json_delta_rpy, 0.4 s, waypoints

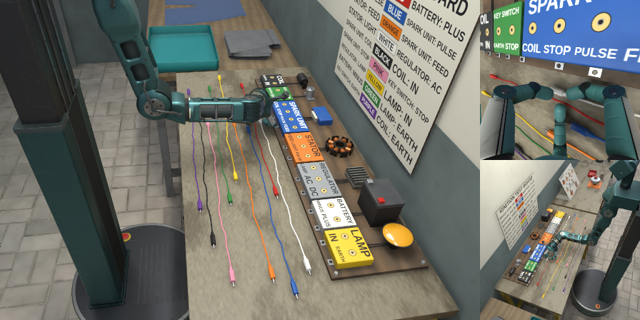R 481 175 20, 23 51 -83, -34 -76 -56, 23, tips 0 -20 136, 17 10 137, -17 10 137. Base. Camera 233 -894 755, 13 75 -65, 99 -14 3

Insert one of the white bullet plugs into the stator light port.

{"arm": {"position": {"x": 0.4, "y": 4.3, "z": -15.7}, "rotation": {"roll": 0.0, "pitch": 0.0, "yaw": -1.0}, "thumb": {"thumb_x": 0.0, "thumb_y": 0.4, "thumb_z": 0.8}, "index": {"index_x": 0.3, "index_y": 0.0, "index_z": 0.2}, "middle": {"middle_x": -0.3, "middle_y": 0.0, "middle_z": 0.1}}}
